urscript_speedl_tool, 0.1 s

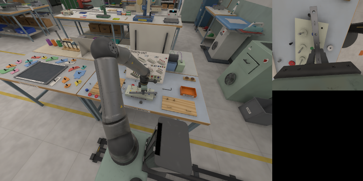R 64 658 532, 1 100 0, 0 0 -100, 17. Base. Camera 737, 0 77 64, 100 0 0

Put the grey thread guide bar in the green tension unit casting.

speedl(in_tool([-0.108, 0.001, 0.043, -0.01, 0.01, 0.57]), a=5)
rq_move(231)
set_base([0.000, 0.000, 0.00])
